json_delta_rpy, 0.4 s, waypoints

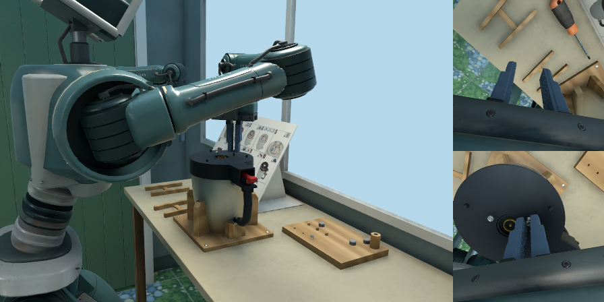R 395 18 1008, 0 -1 -100, 71 -70 0, 8. L 347 334 986, 0 1 -100, 59 -81 0, 34. Base. Camera -63 -829 1207, 45 87 -21, 89 -46 1

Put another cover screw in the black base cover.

{"right": {"position": {"x": -0.4, "y": 0.0, "z": -10.1}, "rotation": {"roll": 0.0, "pitch": -0.1, "yaw": 0.0}, "grip": 0.00}, "base": {"forward": -0.2, "left": -0.1, "turn_left": 0.0}}
